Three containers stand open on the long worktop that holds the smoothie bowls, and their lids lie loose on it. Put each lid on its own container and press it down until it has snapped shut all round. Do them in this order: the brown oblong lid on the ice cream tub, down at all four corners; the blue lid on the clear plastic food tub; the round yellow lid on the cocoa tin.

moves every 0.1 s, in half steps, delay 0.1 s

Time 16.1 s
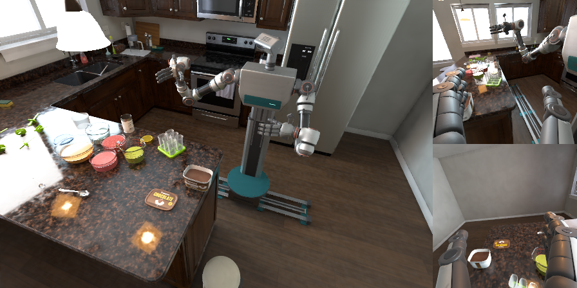C539 R438626552475507403404507526126t500425645i523574647m500574647r477574647e456700638 L575662493415507552553515584126t500576645i523426647m500426647r477426647e649716516

hold
Li500498499r500498499
Li500490495r500490495
Li500486493r500486493
Li500480489r500480489
Li500485491r500485491
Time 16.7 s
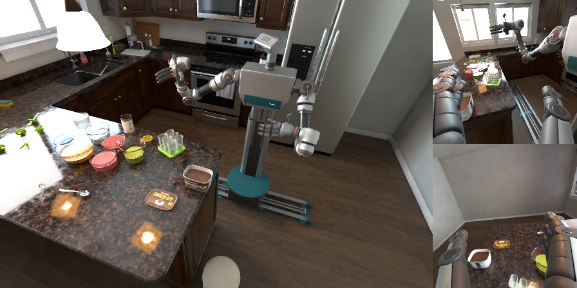C539 R438626552475507403404507526126t500425645i523574647m500574647r477574647e456700638 L575662493415507552553515584126t500576645i523415642m500426647r477415642e649716516

Li500487491r500487491
Li500491493r500491493
hold
hold
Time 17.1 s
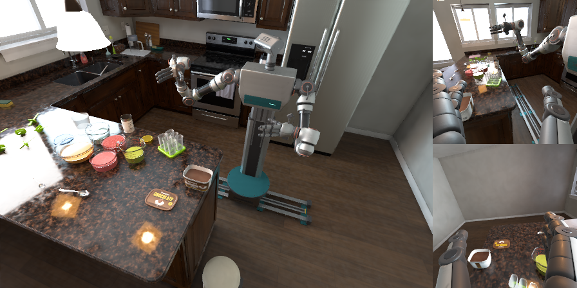C539 R438626552475507403404507526126t500425645i523574647m500574647r477574647e456700638 L575662493415507552553515584126t500576645i523399631m500426647r477399631e649716516

L512502497501498498500
L531504492501494496500
L559508482502488491500
L586514474504482484500
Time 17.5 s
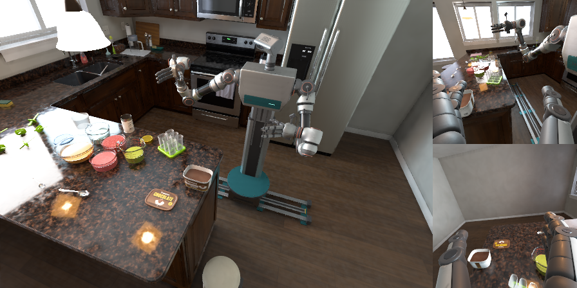C539 R438626552475507403404507526126t500425645i523574647m500574647r477574647e456700638 L579663491414509549550514585126t500576645i523398630m500426647r477398630e652717516

L602516470505478482500
L608516469505476480500e588496509
L609518468507476479500e589490513
L607518467507476479500e614478517
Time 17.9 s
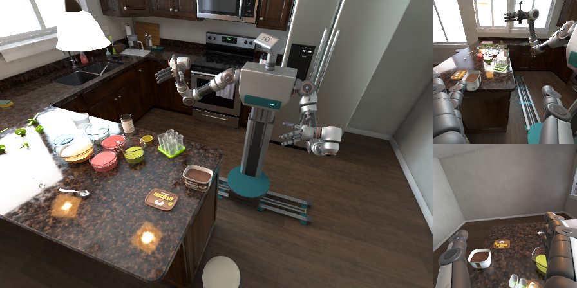C539 R439626552475507403404507525126t500425645i523574647m500574647r477574647e456700638 L602666484408520534536504593126t500576645i523398630m500426647r477398630e670716517

L607516467505478480500e619470519
L609516468505478480500e598470523
L609516468505476480500e584472527
L607516467505476480500e600458533
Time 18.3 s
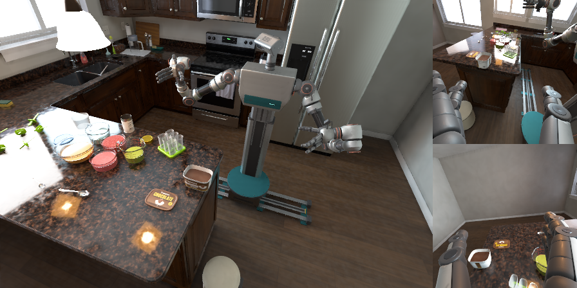C539 R439626552475507403404507525126t500425645i523574647m500574647r477574647e456700638 L626671477407532519518495598126t500576645i523398630m500426647r477398630e694711522

L605518467505476480500e597452536
L607516467505476480500
L607516467507476479500
L607518467507476479500
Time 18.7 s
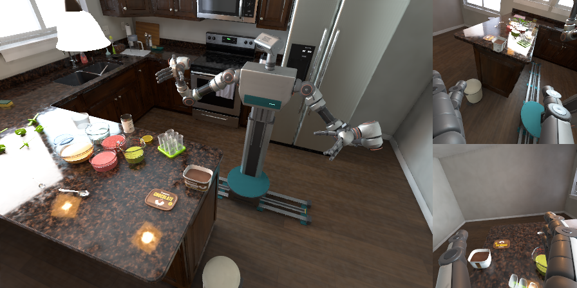C539 R439626552475507403404507525126t500425645i523574647m500574647r477574647e456700638 L650674469411545503498490599126t500576645i523398630m500426647r477398630e713702529

L607518467504476478500e568444535
L605516467504476478500e563440533
L606516469505476480500
L607518467505476480500
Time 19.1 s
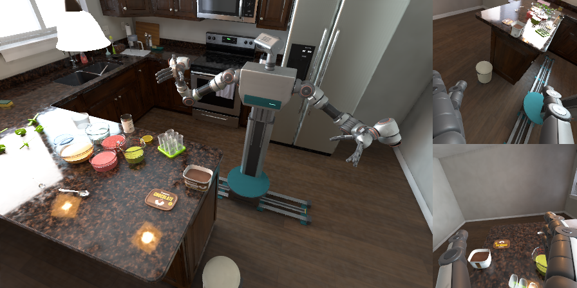C539 R439626552475507403404507525126t500425645i523574647m500574647r477574647e456700638 L674678462419558490479487597126t500576645i523398630m500426647r477398630e726691536

L607518465506476478500
L605518465506476478500
L605518467504476478500
L607518467504474478500
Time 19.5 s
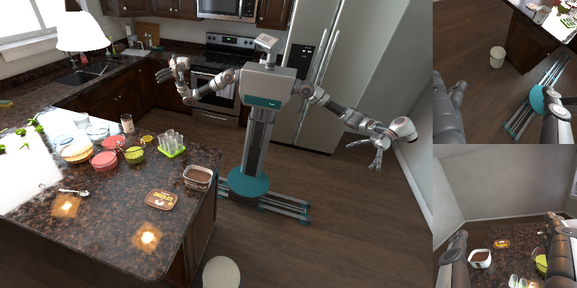C539 R438626552475507403404507525126t500425645i523574647m500574647r477574647e456700638 L698683454432570480460487591126t500576645i523398630m500426647r477398630e733681539

L607518465505474480500
L605518465505476480500
L607520465506476478500
L606520463506474478500e504448482
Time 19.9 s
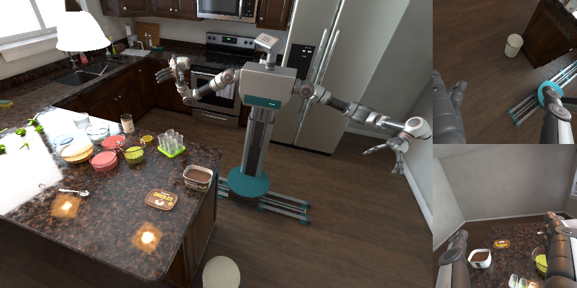C539 R439626552475507403404507525126t500425645i523574647m500574647r477574647e456700638 L722686447448580472442491581126t500576645i523398630m500426647r477398630e736671540

L598518465504476478500e496460478
L591516469503478481500
L579514472504480482500
L558512478503486487500
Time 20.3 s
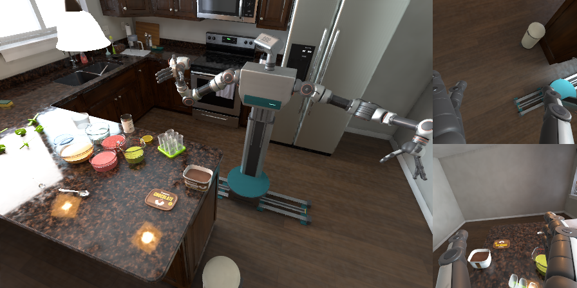C539 R438626552475507403404507526126t500425645i523574647m500574647r477574647e455700638 L744690440465588467428497570126t500576645i523398630m500426647r477398630e736661535

L535510484502492491500
L514504492
L501502496
hold
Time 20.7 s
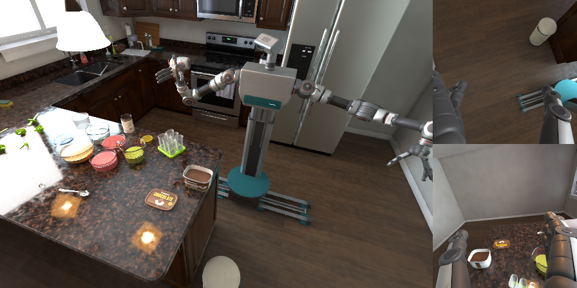C539 R438626552475507403404507526126t500425645i523574647m500574647r477574647e455700638 L751691438471590467425500566126t500576645i523398630m500426647r477398630e733659530

hold
hold
L500500500500498500500
B500499497
B500497490
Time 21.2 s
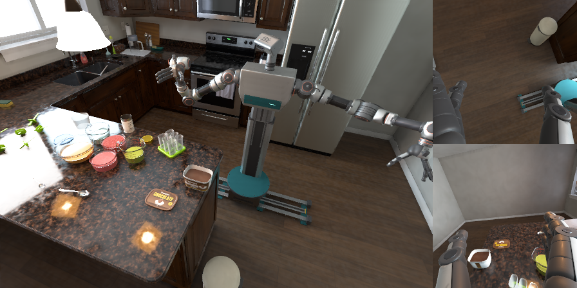C539 R438626552475507403404507526126t500425645i523574647m500574647r477574647e455700638 L751692438471590467424500565126t500576645i523398630m500426647r477398630e733659530

B500495482
L496498499 B500493473
B500491465
B501488458
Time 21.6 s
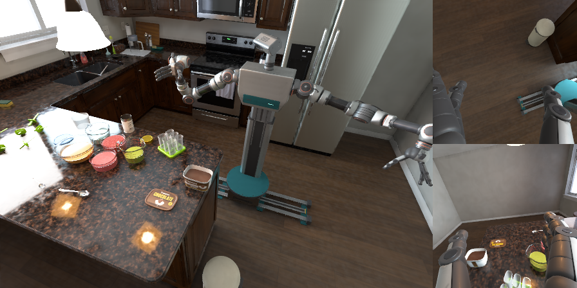C539 R434626561470507405405507531126t500425645i523574647m500574647r477574647e455700646 L740692431469590468428500569126t500576645i523398630m500426647r477398630e727659524

B502486452
B502484445
B502483439
B504481433
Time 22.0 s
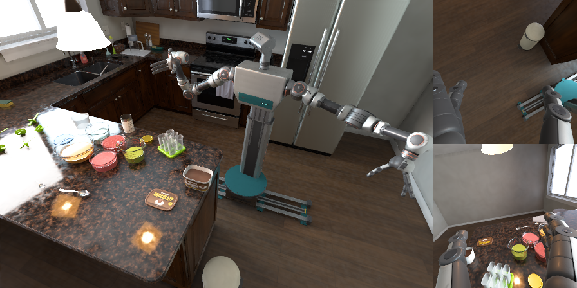C539 R421626588456507410411507544126t500425645i523574647m500574647r477574647e454700669 L705692414465590473439500579126t500576645i523398630m500426647r477398630e706659508

B506479429
B507478426
B509477423
B510477421
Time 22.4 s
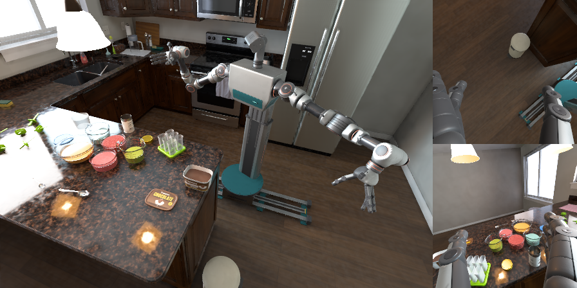C539 R409626629438507422422507562126t500425645i523574647m500574647r477574647e459700700 L649692398460590481457500590126t500576645i523398630m500426647r477398630e670659489

B512477419
B514478419
B514479420
B515480421
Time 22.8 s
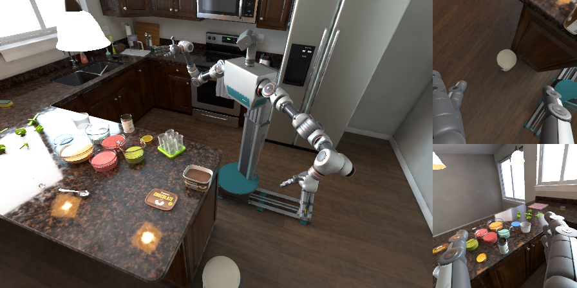C539 R405626676421507439440507580126t500425645i523574647m500574647r477574647e471700733 L580691393457590492481500598126t500576645i523398630m500426647r477398630e623659476

B517482423
B517484426
B516486430
B515488434
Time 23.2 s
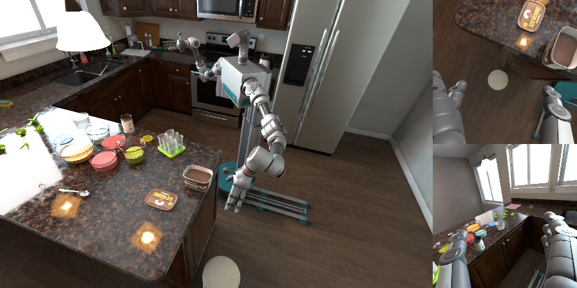C539 R410626718409507460460507592126t500425645i523574647m500574647r477574647e488700758 L513692401456590502504500600126t500576645i523398630m500426647r477398630e575659472

B514490440
B513492446
B512494453
B510495459
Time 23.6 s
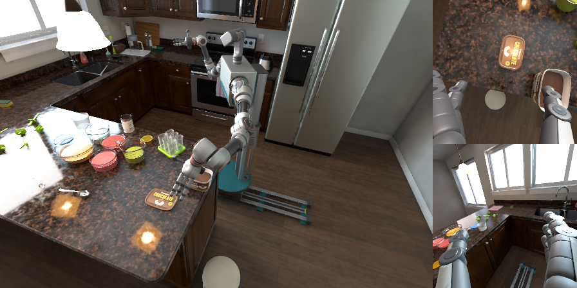C539 R422626748403507478478507597126t500425645i523574647m500574647r477574647e506700772 L464691418458590510523500597126t500576645i523398630m500426647r477398630e537659475

B508496467
B506497475
B504498483
B502500491
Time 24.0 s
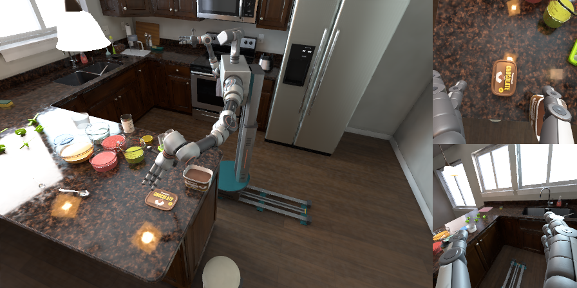C539 R430626763401507488489507599126t500425645i523574647m500574647r477574647e517700778 L437692430459590515533500594126t500576645i523398630m500426647r477398630e517659480

hold
hold
hold
hold
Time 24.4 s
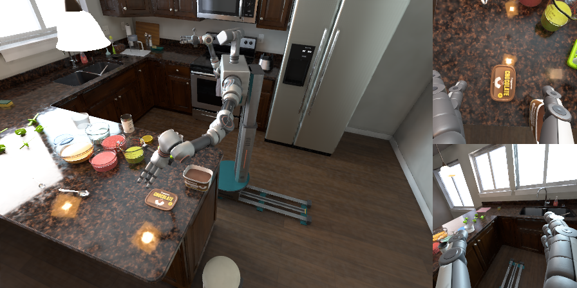C539 R432626764401507490490507599126t500425645i523574647m500574647r477574647e518700778 L434692431459590515535500594126t500576645i523398630m500426647r477398630e514659480

hold
hold
hold
hold
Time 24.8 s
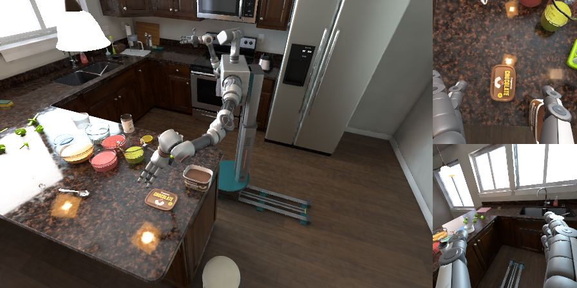C539 R432626765401507490490507599126t500425645i523574647m500574647r477574647e518700779 L433691432459590515535500594126t500576645i523398630m500426647r477398630e514659480

hold
hold
R500504500 L500502500
R500514500e500514500 L500514500e500514500
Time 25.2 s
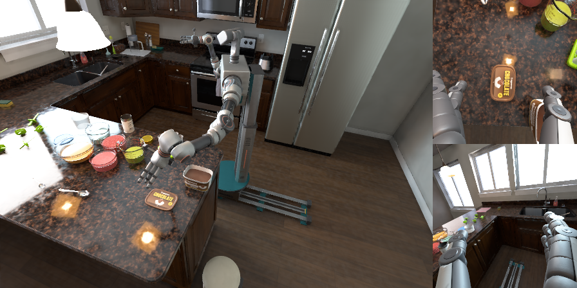C539 R432626764401507490490507599126t500425645i523574647m500574647r477574647e518700778 L434692432459590515535500594126t500576645i523398630m500426647r477398630e514659480

R500526500e501526502 L500528500e500528500
R500538500e500538500 L500540500e500538500
R500548500e501548496 L500548500e502542499
R500552500e502552493 L500552500e502546499
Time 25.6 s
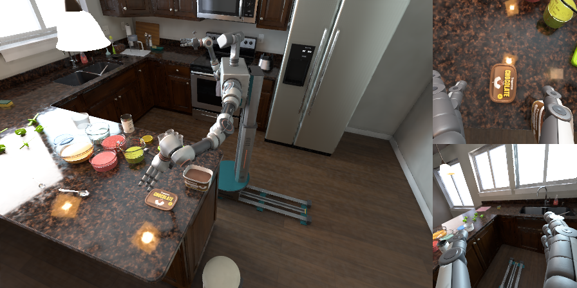C539 R432633764401507490490507599126t500425645i523574647m500574647r477574647e519705778 L434699431459590515535500594126t500576645i523398630m500426647r477398630e514665480

R500544500e501544498 L500544500e500542500
R500538500e500538500 L500538500e500540500
R500536500e499536502 L500534500e500538500
R500540500e498540501 L500538500e500540500
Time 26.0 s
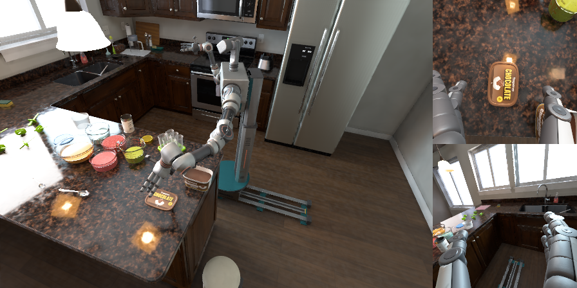C539 R432643764401507490490507599126t500425645i523574647m500574647r477574647e519716777 L434709431459590515535500594126t500576645i523398630m500426647r477398630e514674480

R500542500e500542500 L500542500e500540500
R500540500e500540500 L498542501e500540500
R500538500e501538502 L500538500e500540500
R500540500e501540502 L500540500e500540500
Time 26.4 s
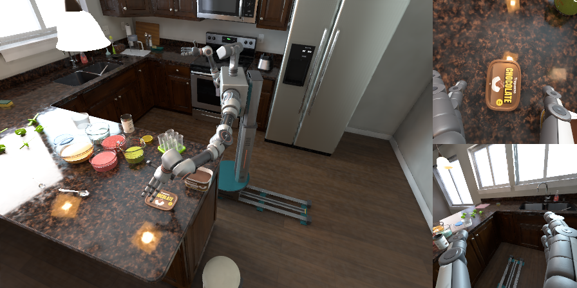C539 R432652764401507490490507599126t500425645i523574647m500574647r477574647e519725777 L433718431459590515535500594126t500576645i523398630m500426647r477398630e514683480

R500536500e499536504 L500536500e498540501
R500524500e496524507 L500524500e498534501
R500510500e497510505 L500510500
hold
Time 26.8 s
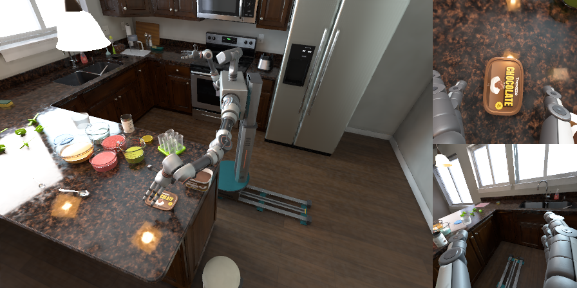C539 R432659764401507490490507599126t500425645i523574647m500574647r477574647e518732778 L433724431459590515535500594126t500576645i523398630m500426647r477398630e514692480

hold
hold
hold
L500526500
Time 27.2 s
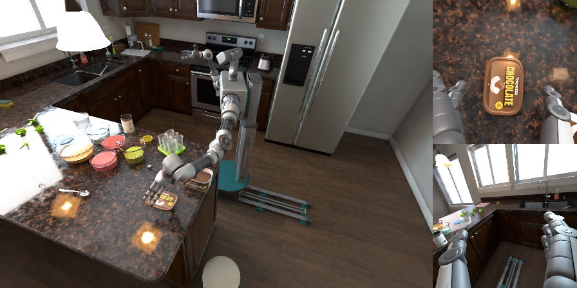C539 R432659764401507490490507599126t500425645i523574647m500574647r477574647e518732778 L434724431459590515535500594126t500576645i523398630m500426647r477398630e514692480

L502550499
L504572499500498500500
L503586497
L501576498
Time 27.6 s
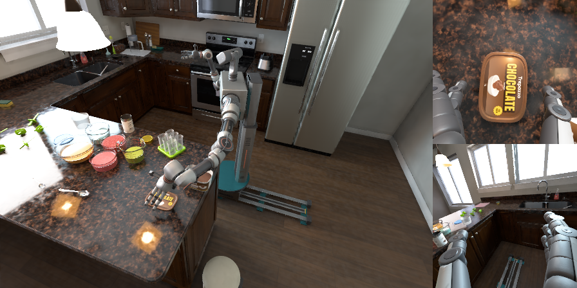C539 R432659764401507490490507599126t500425645i523574647m500574647r477574647e518732778 L434736431459590515534500594126t500576645i523398630m500426647r477398630e516695480

L500554500
L500536500
L500526500
L500514500
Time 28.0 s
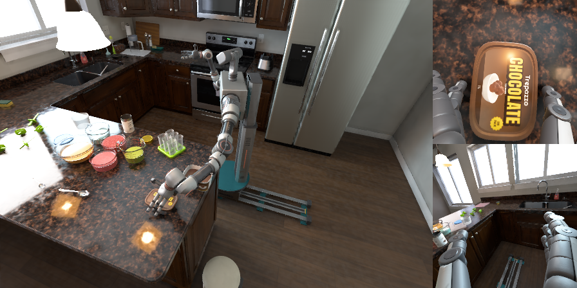C539 R432659765401507490490507599126t500425645i523574647m500574647r477574647e518732778 L434748431459590515534500594126t500576645i523398630m500426646r477398630e517700481

hold
L500510500
hold
Lm500502501
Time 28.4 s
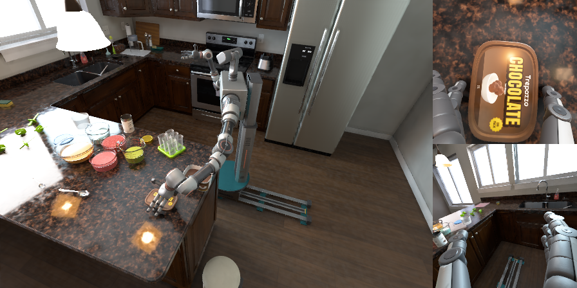C539 R432659765401507490490507599126t500425645i523574647m500574647r477574647e518733778 L434748431458590515534500594126t500576645i523398630m500425646r477398630e517701481

Lt500497500m500504501
L499508498t500491500m500510501
Lt500487500m500513500
Lt500490502m500507502
Lt500492503i500501501m500511504r500501501
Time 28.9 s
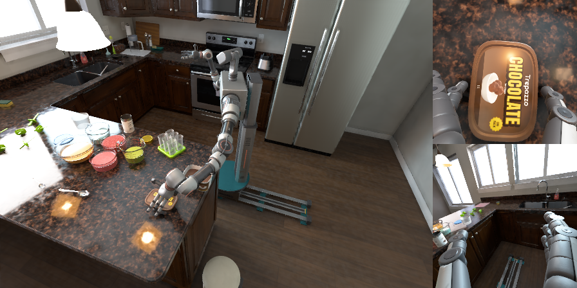C539 R432659765401507490490508599126t500425645i523574647m500574647r477574647e518733778 L434748431458590515534500594124t500572644i523398630m500430645r477398630e517701481

L498508499t500487503i500504503m500518504r500504503
Lt500485504i500508506m500522504r500508506
Lt500486503
L500508500i500506505r500506505
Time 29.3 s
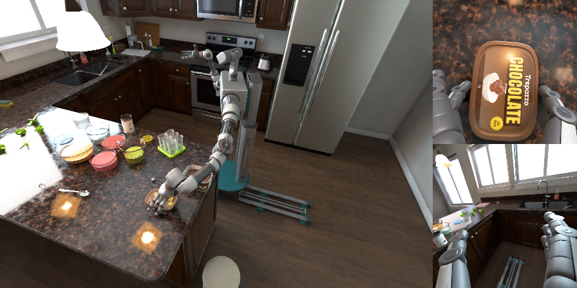C539 R432659765401507490490507599126t500425645i523574647m500574647r477574647e518733778 L434747431458590515534500594116t500568645i523403634m500434647r477403634e517701481

L500496500i500507504r500507504
L502476499i500507504m500518503r500507504
L510448506t500488502i500507504m500518503r500507504
L520428513i500507504r500507504e534468489
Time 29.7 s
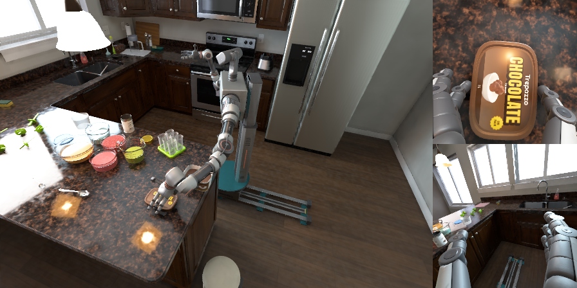C539 R432659764401507490490507599126t500425645i523574647m500574647r477574647e518733778 L435744431459590515534500594114t500567646i523412639m500435647r477412639e517699481

L529410517e542460488
L532398520i500507504r500507504e539468491
L533400524i500506503m500519503r500506503
L538410527
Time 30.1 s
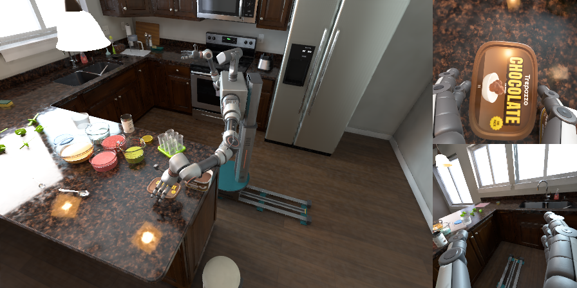C539 R432659765401507490490507599126t500425645i523574647m500574647r477574647e518733779 L441723435459590514534501594114t500567645i523419643m500435647r477419643e526692478

L550438532
L565468540
L579494547e547570514
L583510548e564558516
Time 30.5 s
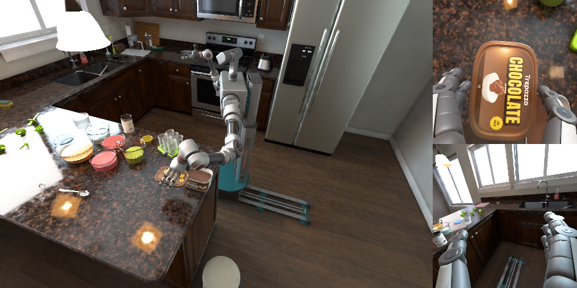C539 R432659765401507490490507599126t500425645i523574647m500574647r477574647e518732779 L453711443458590514534501594114t500567645i523422645m500435647r477422645e531700479

L569514539501500498500e560540515
L547512527e542524511
L523508515e522508504
hold
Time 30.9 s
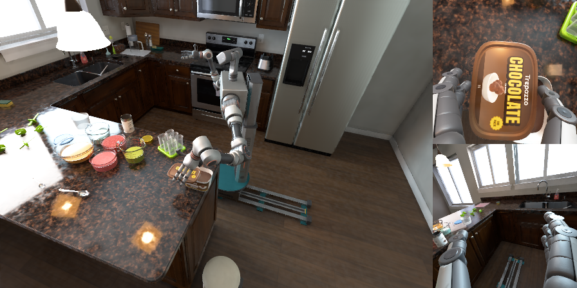C539 R432659765401507490490507599126t500425645i523574647m500574647r477574647e518732778 L466714451458590514533501594114t500567645i523422645m500435647r477422645e544710483

L500502500502500499500
hold
L502500501
L518504512e518508505
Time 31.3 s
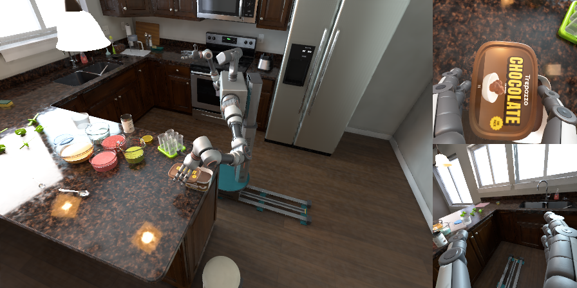C539 R432659764401507490490507599126t500425645i523574647m500574647r477574647e518733778 L466714451459590514533500594114t500567645i523422645m500435647r477422645e545710483

L535508522e538514510
L553512533502500499500e561516517
L565516540e576510521
L559518536502502501500e575508523
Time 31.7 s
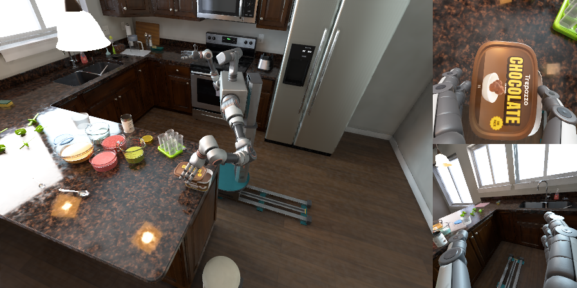C539 R432659764401507490490507599126t500425645i523574647m500574647r477574647e518733778 L475716457459590515533500594114t500567645i523422645m500435647r477422645e552712485

L547518529e560506521
L528522517e538508517
L510528506
L500528500502500499500
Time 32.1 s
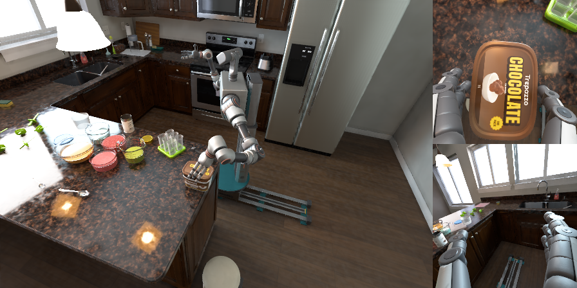C539 R432659765401507490490507599126t500425645i523574647m500574647r477574647e518732779 L484720462458589515534499594114t500567645i523422645m500435647r477422645e566714490

L500524500
L500518500
L500514500
L500510500
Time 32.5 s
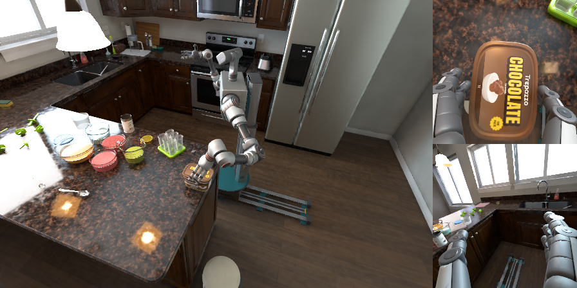C539 R432659764401507490490507599126t500425645i523574647m500574647r477574647e518733779 L484725462458589516534499594114t500567645i523422645m500435647r477422645e567717491

hold
hold
hold
R500500500 Lt500491502m500514503
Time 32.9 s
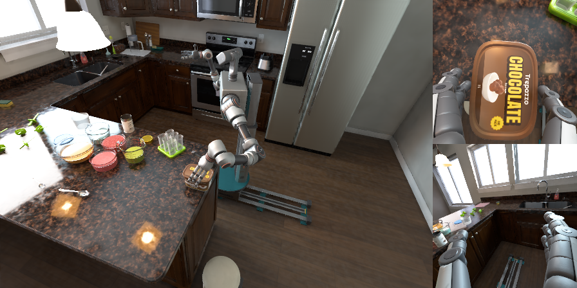C539 R432659764401507490490507599126t500425645i523574647m500574647r477574647e518733778 L484726462458589516534499594114t500567645i523422645m500435647r477422645e567717492

Lt500497501m500505501
L500502500t500501500m500499500
Lt500501500m500499500
Lt500502500m500498500
Lt500502500m500498500
Lt500504501m500497501
Li500491495m500497500r500491495
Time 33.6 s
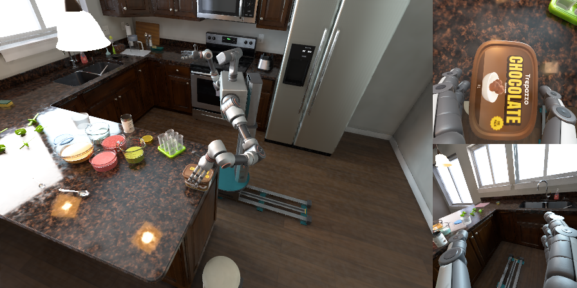C539 R432659764401507490490507599126t500425645i523574647m500574647r477574647e518733778 L484726462458589516534499594121t500570645i523422645m500431647r477422645e567717492

Lt500503500i500484491m500497500r500484491
Li500483490r500483490
Li500485490r500485490
Li500490493r500490493
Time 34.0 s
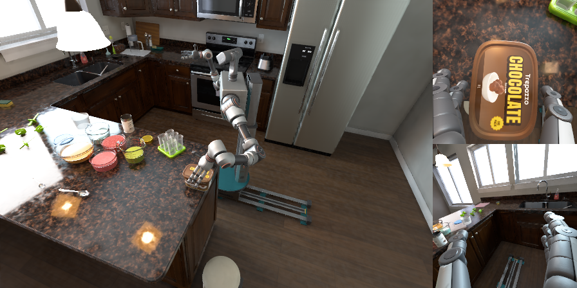C539 R432659764401507490490507599126t500425645i523574647m500574647r477574647e518733778 L484726462458589516534499594126t500574645i523406636m500427647r477406636e567717492

L500498500i500494495r500494495
L500488500
L498478501i500497498r500497498
L498476501
